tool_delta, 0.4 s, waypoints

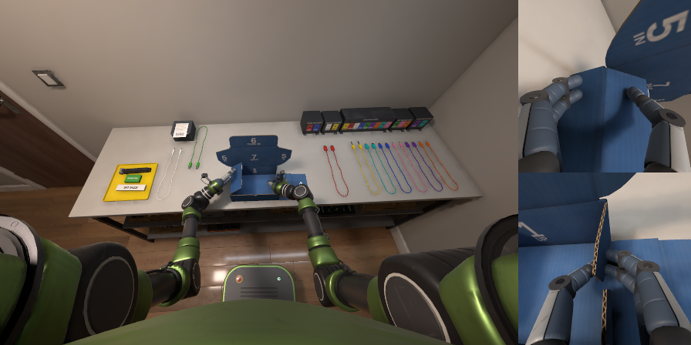R 91 867 493, -12 67 74, 99 6 11, 0, tips 0 -8 145, 12 9 147, -12 5 144. L -147 809 492, 50 35 79, 55 -84 2, 64, tips 0 42 146, 12 -39 146, -12 -40 146. Base. Head 0 58. Camera 1696, 0 85 53, 100 0 0

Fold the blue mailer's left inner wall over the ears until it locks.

R494499502501500500500t500518491i500488495m500489495 L492499509517500521487t500491499i500507500m500507500 B500500500 E501500
